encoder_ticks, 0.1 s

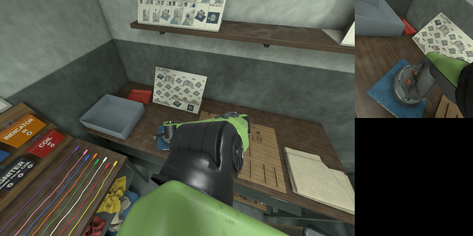R joints -34 49 124 -77 89, 299 -407 96, 1 -2 -100, 56 -83 2, 5, tips 18 32 106, 18 62 108, 6 43 73, -10 40 65. Torso joints 869. Base. Head -66 52. Camera 80 -69 767, 25 -56 -79, -91 -41 0
1657,2601,3454,1176,3057,5,18,32,106,18,62,108,6,43,73,-10,40,65,869,0,0,2048,1297,2641

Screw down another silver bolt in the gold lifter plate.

1647,2610,3453,1195,3053,6,18,32,106,17,62,108,6,43,74,-10,40,66,869,0,0,2048,1297,2641
